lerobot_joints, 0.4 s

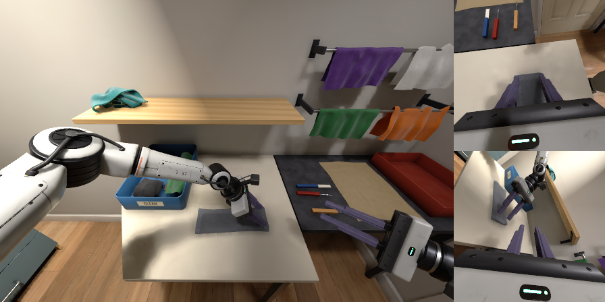R joints 117 116 -146 120 164 -33 12, 388 -283 183, 66 72 -19, 51 -25 83, 29. L joints 90 9 -120 83 -67 27 -29, 454 -125 48, 1 -58 -81, -100 -3 1, 54. Torso joints 394. Base. Head 0 38. Camera 156 0 576, 79 0 -61, 0 -100 0
{"right_j1.pos": 116.9, "right_j2.pos": 116.4, "right_j3.pos": -146.5, "right_j4.pos": 120.2, "right_j5.pos": 164.1, "right_j6.pos": -32.9, "right_j7.pos": 11.9, "right_grip.pos": 23, "left_j1.pos": 89.7, "left_j2.pos": 8.5, "left_j3.pos": -120.0, "left_j4.pos": 83.4, "left_j5.pos": -67.3, "left_j6.pos": 26.6, "left_j7.pos": -28.6, "left_grip.pos": 42, "t1.pos": 393.8, "forward.pos": 0.0, "left.pos": 0.0, "turn_left.pos": 0.0, "pan.pos": -0.1, "tilt.pos": 37.8}

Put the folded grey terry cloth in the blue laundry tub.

{"right_j1.pos": 116.9, "right_j2.pos": 116.4, "right_j3.pos": -146.5, "right_j4.pos": 120.2, "right_j5.pos": 164.1, "right_j6.pos": -32.9, "right_j7.pos": 11.9, "right_grip.pos": 23, "left_j1.pos": 88.0, "left_j2.pos": 7.9, "left_j3.pos": -120.8, "left_j4.pos": 82.2, "left_j5.pos": -68.4, "left_j6.pos": 24.8, "left_j7.pos": -28.6, "left_grip.pos": 42, "t1.pos": 393.8, "forward.pos": 0.0, "left.pos": 0.0, "turn_left.pos": 0.0, "pan.pos": -0.1, "tilt.pos": 37.8}
